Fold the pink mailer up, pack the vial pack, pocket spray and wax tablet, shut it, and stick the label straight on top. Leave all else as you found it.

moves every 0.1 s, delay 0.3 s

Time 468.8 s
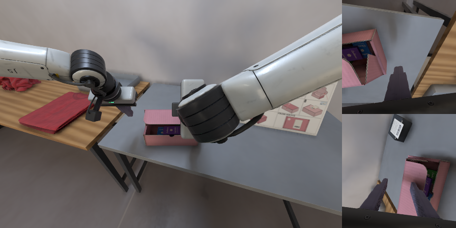C540 R513561331500557582500582443059e575480272 L456579345500589546400500499000e396499271 E500540

L515510539496501501500
L524510530497500501500
L535510519
L543510511499500500500
L548509507e545508512
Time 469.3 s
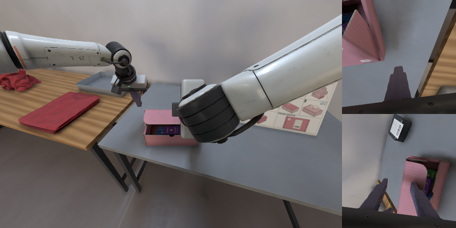C540 R513561331500557582500582443060e575480272 L462584368500594534400500500000e413508287 E500540

L550510504500500501500
R500500500 L549511503500500501500
L548513501
L547517497500500500500
L542520493
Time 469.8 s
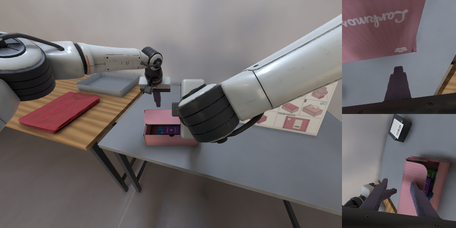C540 R513561332500557582500582443060e575480272 L487590373500595531400500500000e437514295 E500540

L530517489
L518511487
L508504492
L502501498500500499500
hold
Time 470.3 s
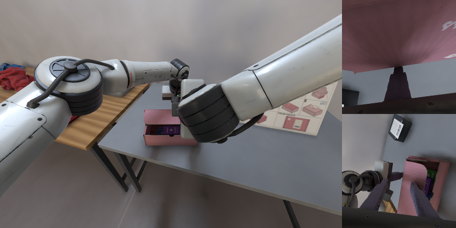C540 R513561331500557582500582443060e574480272 L508599370499595531400499500000e457523295 E500540

hold
R500504496
R500509491
R500513489e490500503
R500516490e489501504
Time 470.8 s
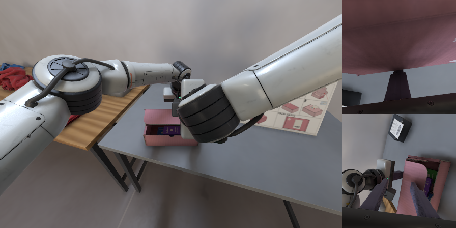C540 R513561331500557582500582443059e575480272 L509599368500595531400500500000e457522295 E500540

R500517497 L500500500
R500517504
R500515508
R500515509
R500515508
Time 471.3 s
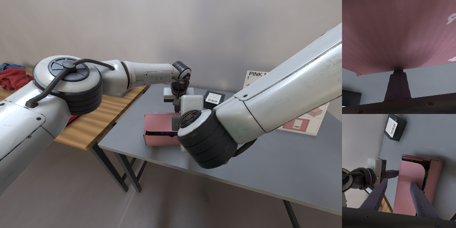C540 R513569328500557582500582443059e570481274 L509599368500595531400500500000e457523295 E500540

R500514507
R500511508
R501509509
R501504507
hold
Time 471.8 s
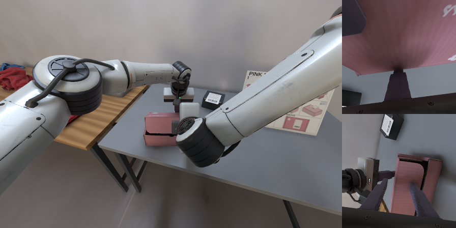C540 R513577331500557582500582443060e568486280 L509599368500595531400500500000e457523295 E500540

hold
R500502500500500500480
R500504499
R500506499
R500506499
R500507501e493502502
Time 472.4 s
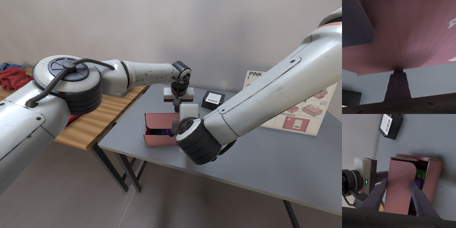C540 R513578333500558582500582442060e568488281 L509599369500595531400500500000e457523295 E500540

R500510502
R500513500
R501516496499501500500
R501513493494501500500
R501510491487500500514
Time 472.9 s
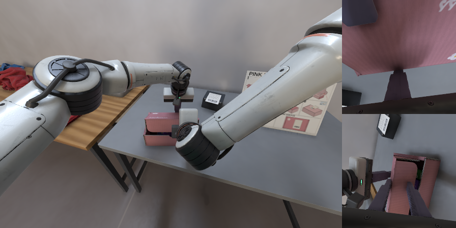C540 R513582332500558582500582442041e565490283 L509599369500595531400500500000e457523295 E500540

R500510489485500500500
R500514487487500500500
R499518489492500500500e501504503
R500518495e495507505
R500518497499500500500e494509507
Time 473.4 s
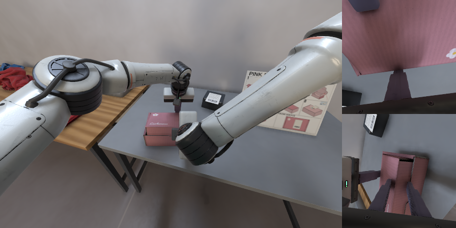C540 R513589327500571571500571429046e569492284 L509599368500595531400500500000e457523295 E500540

R500515498
R500511499 L500500500
R500506500
hold
R500501500
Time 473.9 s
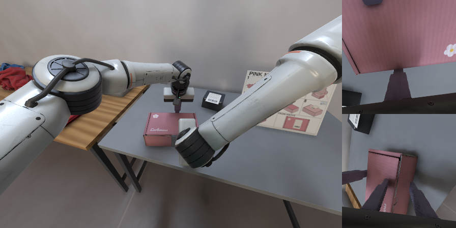C540 R513597325500574567500567426055e566495286 L509599368500595531400500500000e457522295 E500540

hold
hold
R501480504 L494482507
R504460509500501500485 L487464513500501500500
R512458519503504499500e518477481 L483459508501505501500
R521469529505507499500e513486487 L483465501502512502500
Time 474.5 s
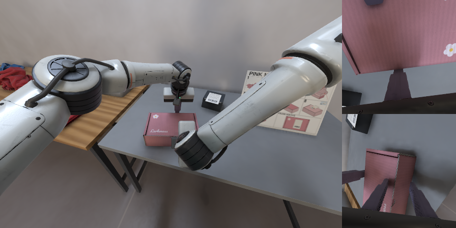C540 R513598325500574567500567426055e566496287 L509598368500595531400500500000e457522295 E500540

R529482537507509498500e510496495 L486477498503524504500
R533492540508510498500e511510506 L492488497504535506500
R534497542509511498500e519525515 L495494495505541507500
R535498542509511498500e520530516 L495495495505543506500
R535498541509511497500e517531514 L495496494505543506500
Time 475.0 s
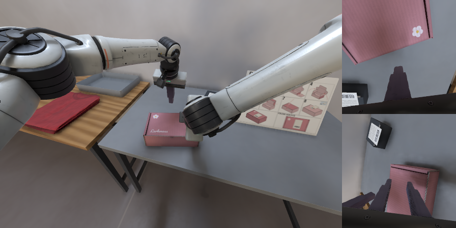C540 R525581342511567573492574433040e576490281 L501581371506594534406493534000e444512294 E500540

R534497541509511497500e510524511 L495496493505543507500
R534498541509511498500e507523510 L496496493505543507500
R534500540509511498500e506525510 L496495493505543507500
R532508538508510498500 L495496492506543507500
R528515533507509498500 L494496492505543507500
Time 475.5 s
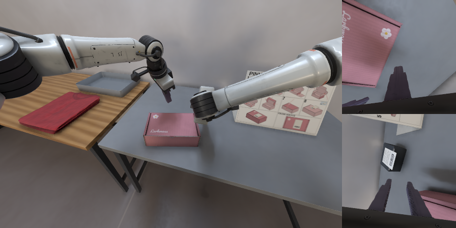C540 R542580363528555578484583447040e583502287 L498578368521592533455479587000e431513293 E500540

R516511520505505499500 L494495492505543507500
L494496492505543506500
L493496491506544506500
L493496491506544507500
L493496492506543507500
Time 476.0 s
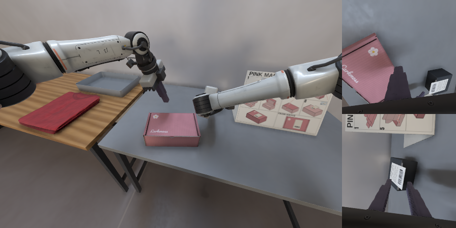C540 R556584379542545579479589460040e583514292 L495575363532593519543468585000e423518294 E500540

L493496492506543507500
L491496492506543508500
L492496492505540507500
L495498496503525504500
L498500499
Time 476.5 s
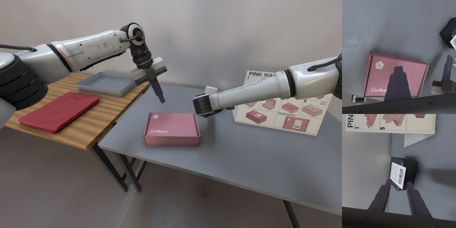C540 R556584379541545579479589460040e583514292 L491573359530595505591470529000e427520295 E500540

hold
hold
R504505508
R509509515
R511511517
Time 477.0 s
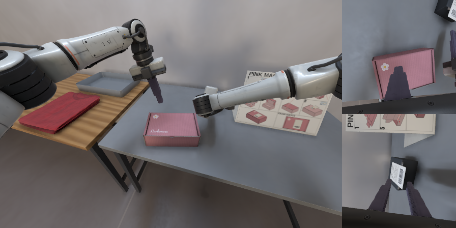C540 R556584379541545579479589460040e583514292 L489572357526597499597474499000e431520296 E500540

R510509517500501500500
R509509517
R509509516
R506506509e503509501
hold
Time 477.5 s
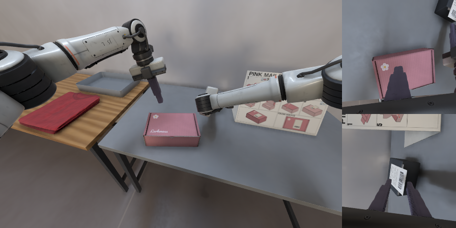C540 R561589387542546578479589460040e582518294 L489572357526597500597474499000e431520296 E500540

R500500500
R500499500500500500460
R500500500
hold
hold
hold
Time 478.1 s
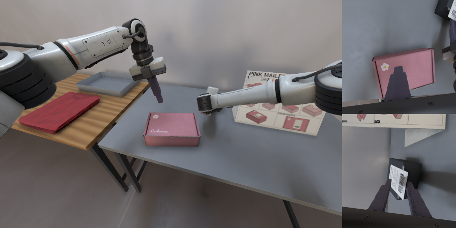C540 R563591390542546578479589460040e583522294 L489572357526597500597474499000e431520296 E500540

hold
hold
hold
hold
hold
R502496504
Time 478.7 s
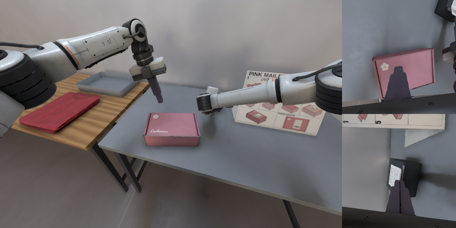C540 R562590390542545578479589460000e583521294 L489572357526597500597474499000e431520296 E500540

R502491505
R503487505
R502487503
R502486503
R502487503
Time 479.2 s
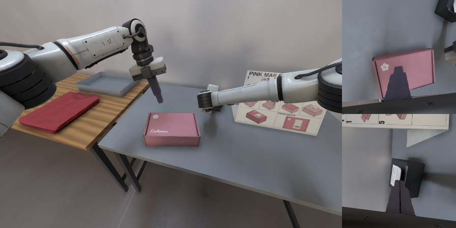C540 R563588391542546578479589460000e583521294 L489572357526597500597474499000e431520295 E500540

R501484503
R500480502
R500478500
R500480499
R500487500
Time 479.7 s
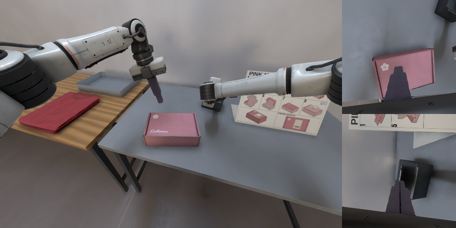C540 R564579393542546578479589460000e584517293 L489572357526597500597474499000e431520296 E500540

hold
hold
hold
R487497488501497500500
R474494475500493500500 L500500501
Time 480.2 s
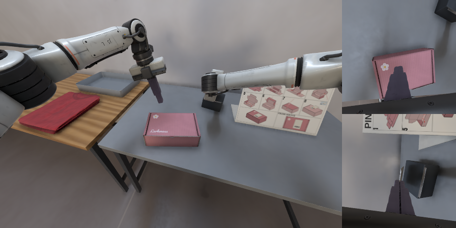C540 R564573392542546578479589460000e585513291 L489572357526597500597474499000e431520295 E500540

R467495467500492500500e503485493
R464499465500491500500e499487495
R463502464500491500500e497490497
R463502464500491500500
R462501464500491500500
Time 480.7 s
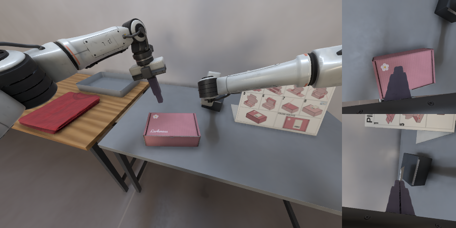C540 R552571381534545583483589458000e587509289 L489572357526597500597474499000e431520296 E500540

R462502464499491500500
R462502464499491500500
R463502464500491500500
R463502464500491500500e481494502
R462502464500491500500
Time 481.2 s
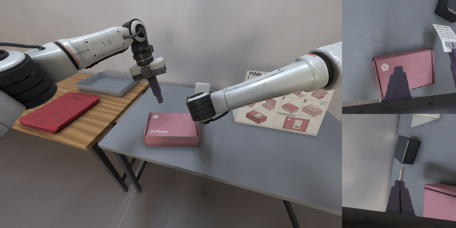C540 R532572361519545587490589456000e584505288 L489572357526597500597474499000e431520296 E500540

R462501464500491500500
R466502466499492500500
R480501479499495500500
R493501493
hold
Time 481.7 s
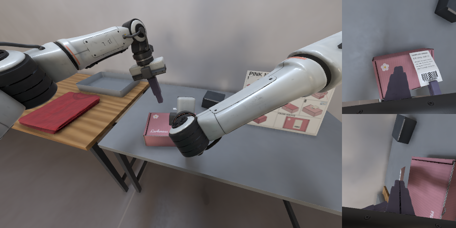C540 R509573339502545589499589455000e571502290 L489572357526597500597474499000e431520296 E500540

R500500501
R500501501 L501501500
R500508501 L509505499
R501516500 L518509498
R501517498 L521512497
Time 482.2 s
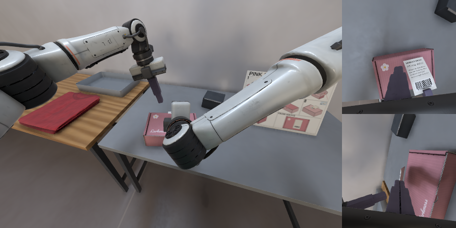C540 R508573337501546589499589454000e570503290 L489572357526597500597474499000e431520296 E500540

R500514495 L521512496e511501501
R500513493 L520513496
R500514493e491506503 L520513496
R499516493 L519516496
R500517493 L517517496
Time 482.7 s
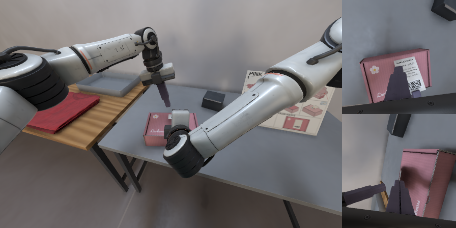C540 R508580336501546589499589454000e568507292 L499578356526597500597474499000e436521296 E500540

R500515495 L512520498
R500513497 L507522499
R500508498 L502522500
R500502499500500500510 L500518501
R500499500 L500511500
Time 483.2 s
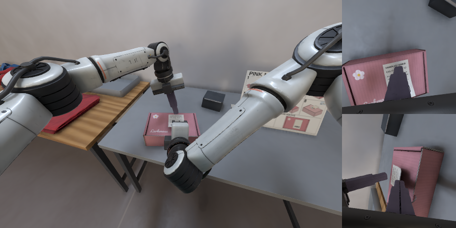C540 R508588333501546589499589454000e563512294 L508587354526597499597474499000e441525297 E500540

R500498501
R500497502
R500497499
R500494491
R500491480500498499490
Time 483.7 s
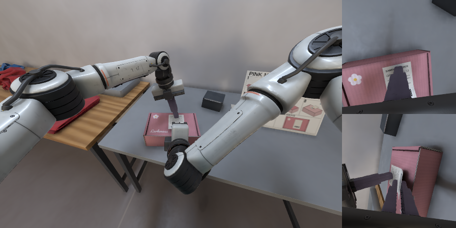C540 R508589333501546589499589454010e563513295 L508593354526596500596474499000e441529298 E500540

R500494477497493498500
R499499477492487497500
R500505480489481495500
R500509483487477493500
R500513490485476493500e549483480
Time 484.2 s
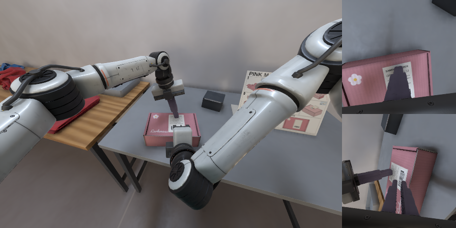C540 R508586325495549587505587451010e564510294 L508593354526596500596474499000e441529298 E500540

R499516496485475494500
R500517499485475494500e547500481
R501516499486476494500e540508485
R500514504489481495500e525511492
R499513508493487497500e512509498
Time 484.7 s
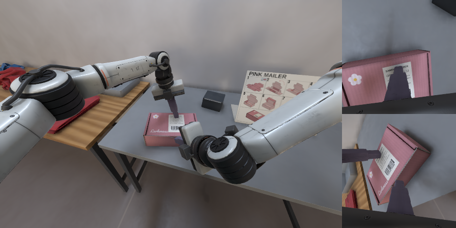C540 R508593318469570564539571441000e587502286 L508593354526596500596474499000e441529298 E500540

R499508506496493499500e504505500
hold
hold
hold
hold
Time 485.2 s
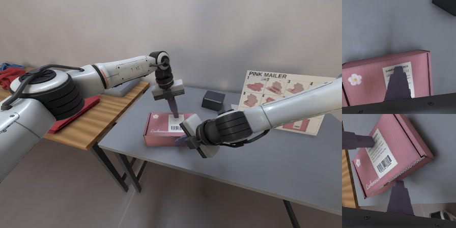C540 R507598320460581543558559444000e599506282 L508593354526596500596474499000e441529298 E500540

R500501501
L500506494
L500506483
L500507473
R501500503 L500509468
L500509467
L500509466
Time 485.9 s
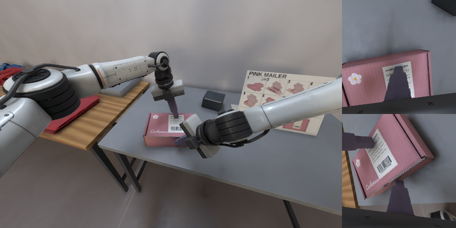C540 R507599319459581543558559444000e599506282 L508592352527596501596473499000e437528298 E500540

L500509468
L500509468
R500500504501500500500 L500509474
L500509483
hold
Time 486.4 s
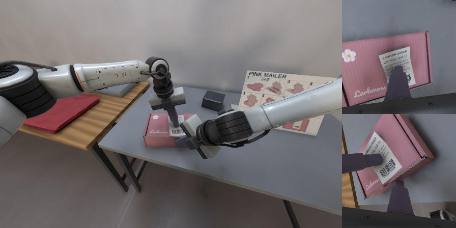C540 R508599319459581543558559444000e599506282 L508593338527596502596473499000e426526296 E500540

hold
hold
R506489493500498498540e510496492 L499487493
R514479483499495495540e517488482 L496468492497500502540
R528478483498489490540e520479473 L481466494500500503540
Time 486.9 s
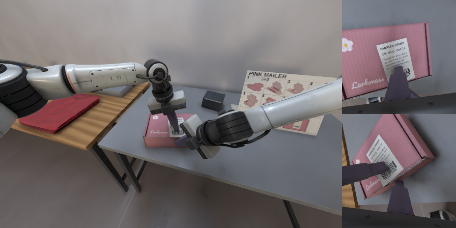C540 R507599319459581542558559444000e599506282 L508593333527596503596473499000e423525295 E500540

R540483492496485486540e525487471 L463480489500500504540
R544485496495483485540e528501474 L453490486500500505540
R545485495494482485522 L451493485501500506540e464489483
R546484495494482485500 L450494484501499506530e464489480
R546484495494482484500 L449495484501499506500
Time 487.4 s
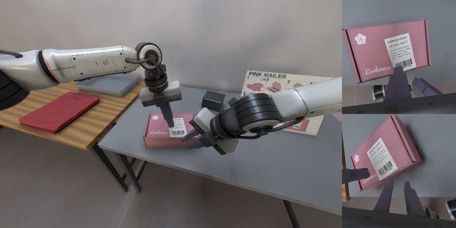C540 R519590314465587535573548452038e608500271 L499582329523597501597477499008e418519292 E500540

R547484496494482484500 L448495484501500506500
R547483497494482484500 L448495484501500507500
R548484496494482484500e503495492 L449495484501500507500
R545485497495483485500 L449494485501500507500
R528490498497490490500 L448494484501500506500
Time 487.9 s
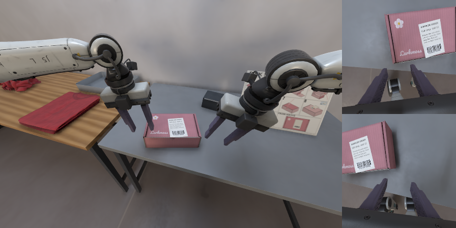C540 R544581312482597516595521478060e619502261 L472579320513599504599487500060e397515281 E500540

R510497499 L452495485501500506500
R502500500 L470497491
hold
R501501501500500499500
hold
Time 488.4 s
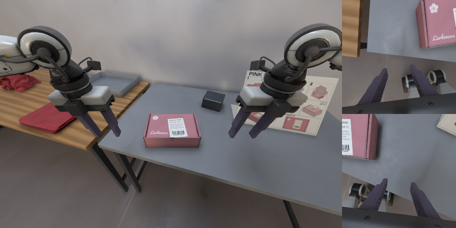C540 R561575310499600507600501500060e620502258 L444576311502600507600498500060e381517265 E500540

L502501502500500500460
L517503516500500497460e511495512
L534505530501500493460
L541506537501501492500
R497500501500500500484 L542506538502501491461
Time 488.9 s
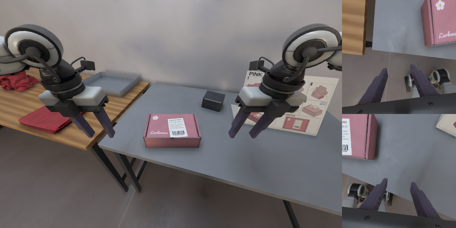C540 R562575310500600507600500500060e620501258 L442576311501600507600499500060e380517264 E500540

R481503510505499500500 L542506537502500490500
R463507520511497501500e480489518 L541506537503500490500
R455508523513497501500e473486522 L541506538503501491500
R454508524514497501500e471488522 L542506538502501491500
R454508524514497502500e468491522 L542506538502501490500
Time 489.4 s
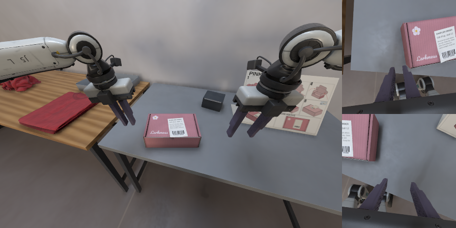C540 R558576312500599510600500500060e618500260 L463578329515599508599485499014e393518278 E500540

R454508524514497502500 L542506538503501490500
R454507524514497502500 L541505538503500490500
R454506524514497502500 L541505537502500491500
R453507523514497501500 L541506537502500491500
R455508522513497501500e456499518 L539509534503500491500
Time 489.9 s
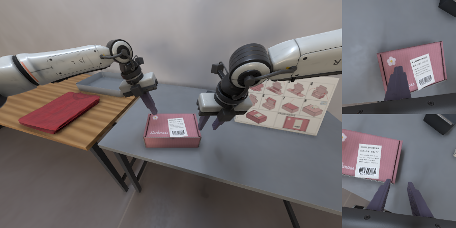C540 R533580325498594534600500506044e600494273 L485582350532594510595469496000e411523290 E500540

R466516517510498501500 L527522523503500494500
R479524511507499502500 L515534509502500497500
R490521506504499501500 L506534498501500498500
R497513502 L502526492
R500505500 L500513494
